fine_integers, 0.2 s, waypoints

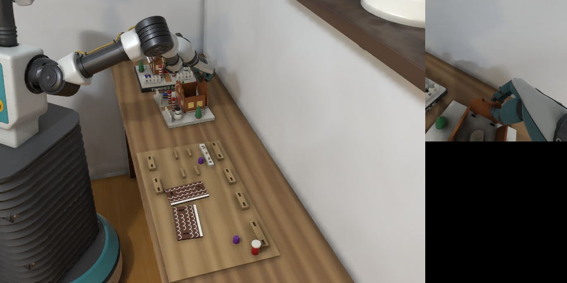R 587 -445 130, 22 16 -96, 67 -74 3, 1, tips 14 39 124, 23 55 125, 6 55 124, -10 43 56, -22 42 51. Base. Camera -806 -1038 955, 74 29 -60, 38 -92 3
58708,-44471,13031,-28436,-10974,-4061,124,1431,3879,12405,2334,5477,12477,585,5530,12423,-1001,4257,5586,-2179,4169,5053,0,0,0

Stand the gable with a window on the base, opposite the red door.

58538,-44225,12927,-28282,-10873,-4008,0,1562,5166,11972,2160,4731,12210,553,4912,12099,-1048,4206,5648,-2141,4170,5049,-8,6,2
